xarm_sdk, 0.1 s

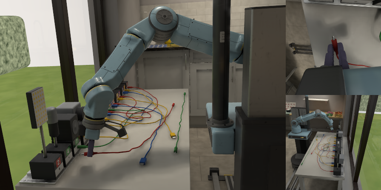R -190 598 70, -6 21 -98, 96 26 0, 10. Base. Camera -973 291 469, 95 15 -26, 14 -99 -6
arm.set_servo_cartesian([-189.9, 598.0, 70.3, -179.8, -12.5, 105.3])
arm.set_gripper_position(122)
base.move(0.0, 0.0, 0.0)

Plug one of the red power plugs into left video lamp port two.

arm.set_servo_cartesian([-219.9, 624.9, 63.1, -179.8, -12.4, 93.2])
arm.set_gripper_position(0)
base.move(0.1, 0.0, 0.0)
